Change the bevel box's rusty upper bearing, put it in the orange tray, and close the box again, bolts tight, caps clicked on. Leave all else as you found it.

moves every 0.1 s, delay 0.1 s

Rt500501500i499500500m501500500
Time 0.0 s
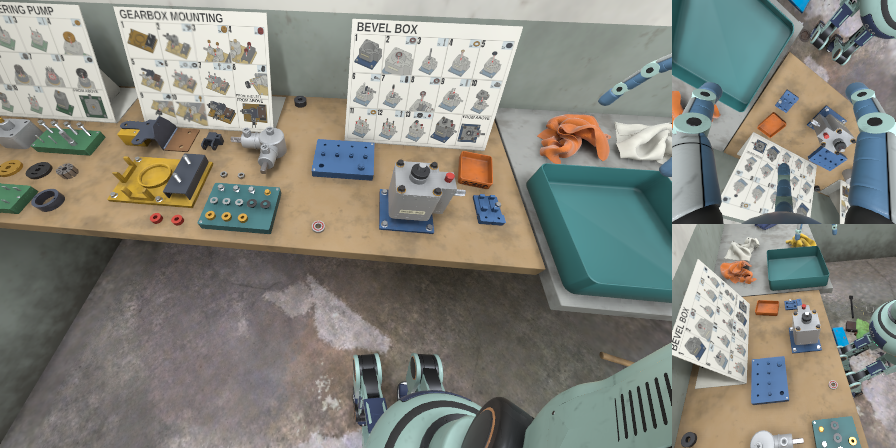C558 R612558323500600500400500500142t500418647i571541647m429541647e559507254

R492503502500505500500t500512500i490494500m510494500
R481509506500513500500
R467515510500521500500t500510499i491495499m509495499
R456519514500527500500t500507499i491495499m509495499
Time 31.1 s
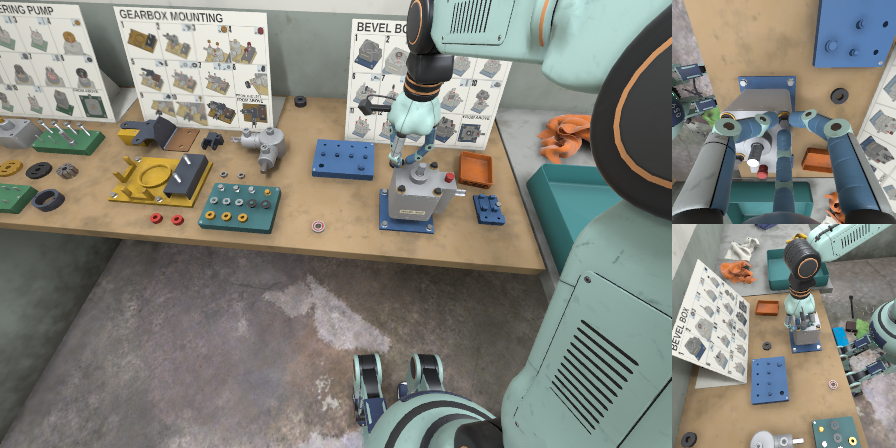C558 R535603355500600500575500566015t500484646i513507646m486508646e546514272

R500500500500560500500
R500500500500560500500
R500500500500560500500
R500502500500559500500
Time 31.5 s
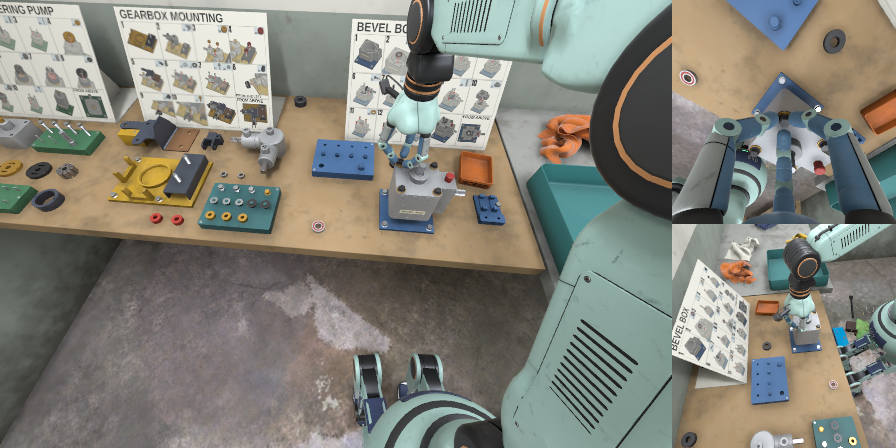C558 R535603355500600499598500482015t500484646i513507646m486508646e546514272

R500503500500555500500
R500502500500534500500
R500501500501512500500
hold
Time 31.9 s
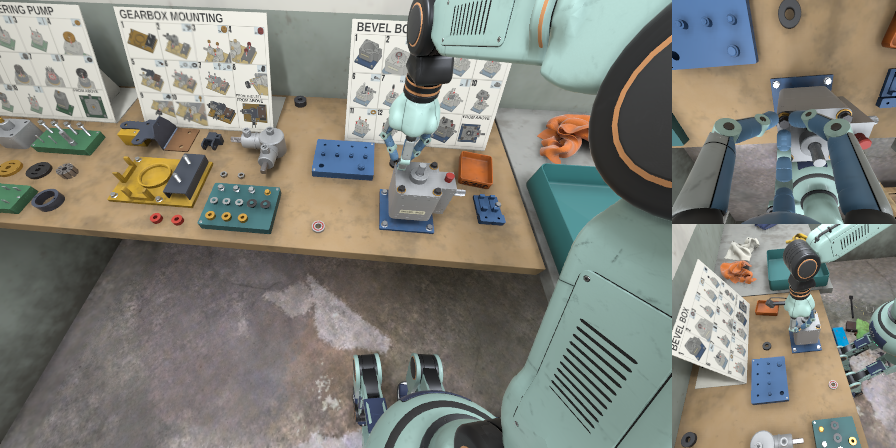C558 R535604355499600500576500435015t500484646i513507646m486508646e546514272

hold
R500500500499498500500t500504500i497498500m504498500
R500500500499492500500
R500500500500472500500t500504500i496498500m504498500
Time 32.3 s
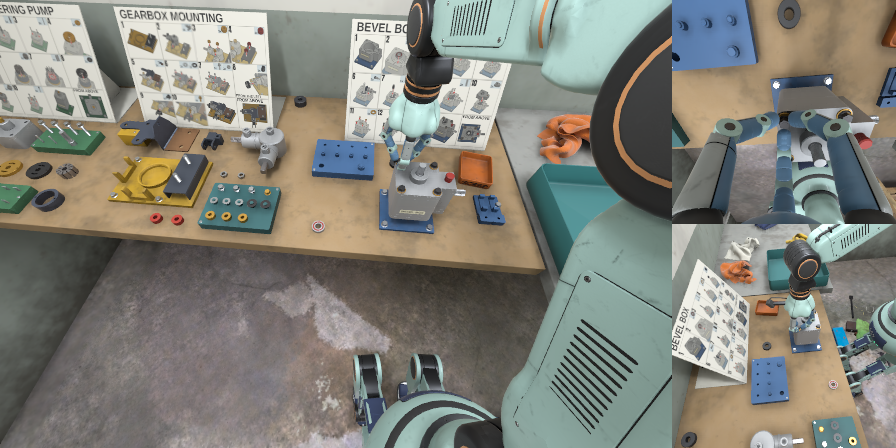C558 R535604355500600500579500439011t500487646i512507646m489507647e546515272

R500500500501452500500t500504500i501501500m504497500
R500500500501442500500t500502499i497498498m503498498
R500500500500441500500t500506496i491493494m510495494
R500500500500441500500t500511494i485490491m516492490
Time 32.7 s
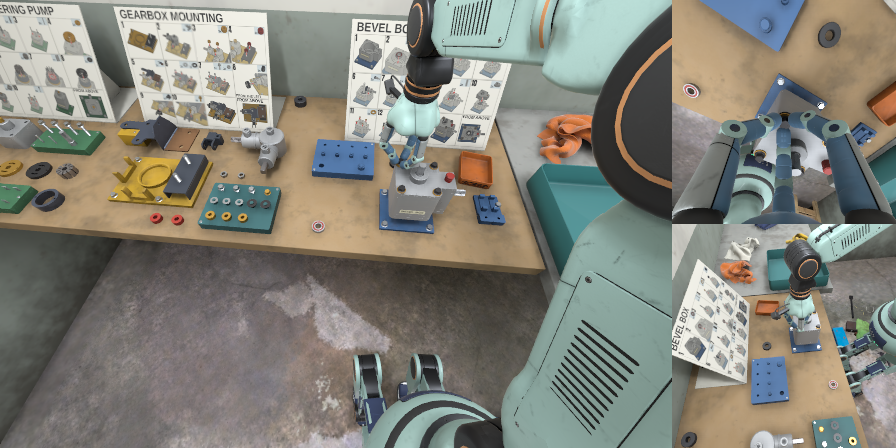C558 R535604355500600500599500514008t500488646i511507646m489506647e546514272

R500499500500441500500t500511494i484490491m516492490
R500499500500441500500i485491491m516492490
R500499500500440500500
R500499500500440500500i486491491
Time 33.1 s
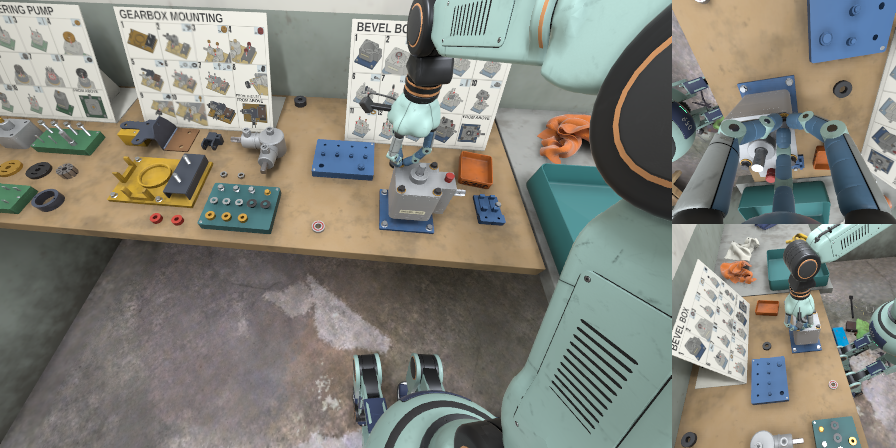C558 R535604355500600500552500586007t500489646i510506646m490505646e546514272

R500499500501440500500
R499499500501441500500
R499499500500441500500
R499499500500440500500
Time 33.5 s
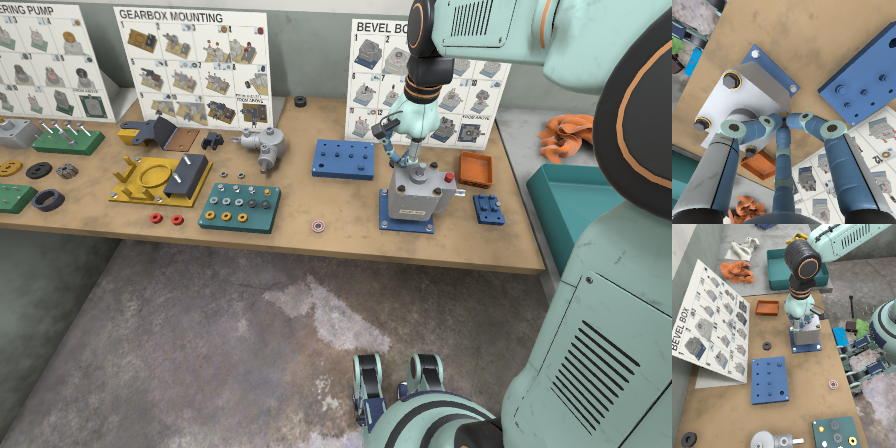C558 R535603355500600500466500594007t500489646i510506646m490505646e546514272

R499499500500440500500
R499499500500440499500
R499499500500441499500m517494490
R499499500500441500500
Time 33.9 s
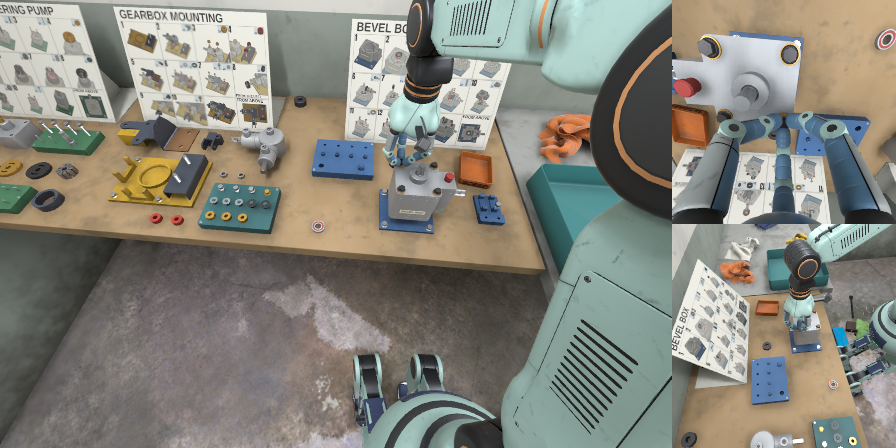C558 R535603355500600500405500532007t500489646i510506646m490505646e546514272

R499499499500441500500
R499499499500440500500
R499499499500441500500
R500499499500441500500
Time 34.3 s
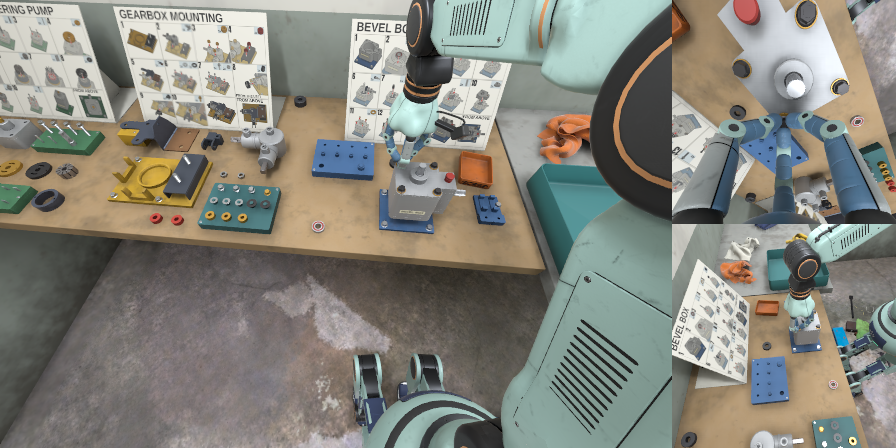C558 R535603355500600500416500446007t500489646i510505646m490505646e546514272

R500499499500441500500
R500499499500441500500
R500499499500445500500
R500499499500466500500
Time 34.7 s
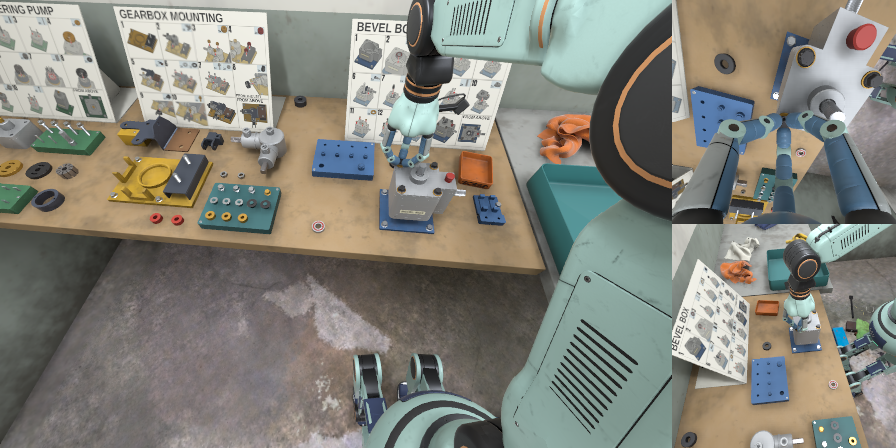C558 R535603355500600500486500401007t500489646i510505646m490505646e546514272

R500499499500488500500
R500499499500498500500
hold
Rt500509496i490494494m512495493
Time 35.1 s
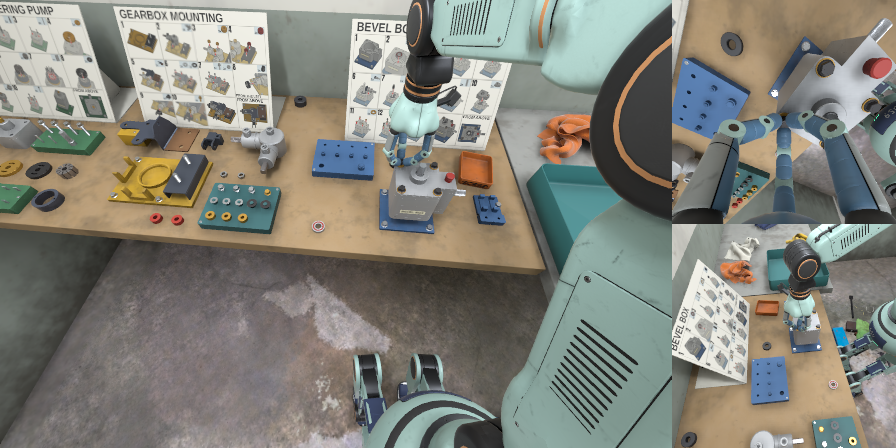C558 R535603355500600500498500400006t500489646i510505646m490505646e546514272

R500498500500502500500t500503499i496498498m504498498
R500498500500508500500t500499500i501501500m499501500
R500497499500528500500t500498500i502501500m498501500
R500497499500548500500
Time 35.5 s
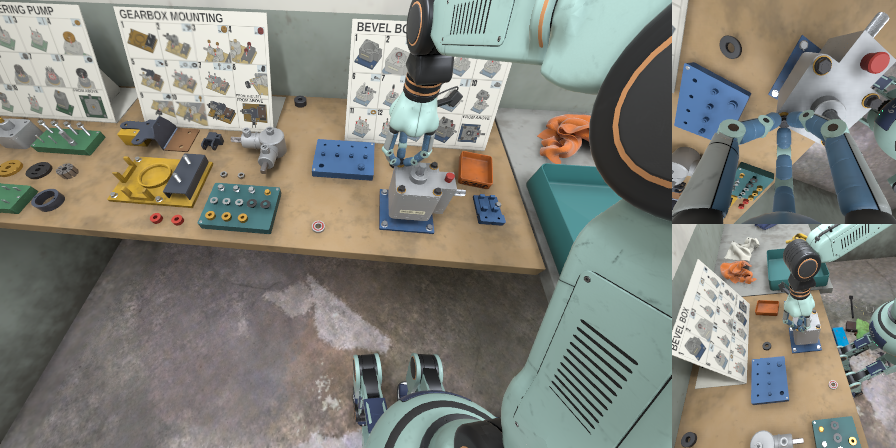C558 R535603355500600500478500402010t500486646i512506646m489506646e546514272

R500499500500557500500
R500500500500559500500t500500499
R500500500500560500500
R500500500500559500500m499501500
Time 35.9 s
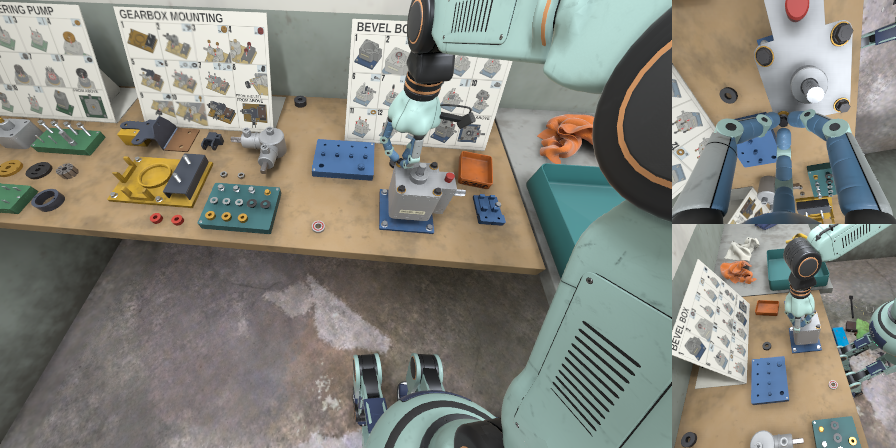C558 R535602354500600500411500454012t500486646i513506646m488507646e546514272

R500500500500560500500t500499500i500501500m498501500
R500500500500560500500t500499501i501501500
R500500500500559501500t500499501
R500500500500558501500t500499501i501501501
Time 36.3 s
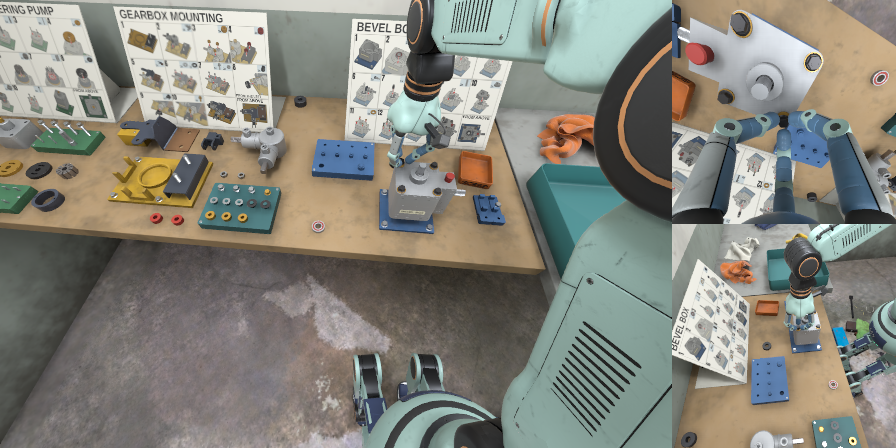C558 R535602354500600500408500540014t500485646i513507646m487507646e546514272

R500500500500560500500
R500500501499559500500
R500500501500559500500
R500500500500559500500
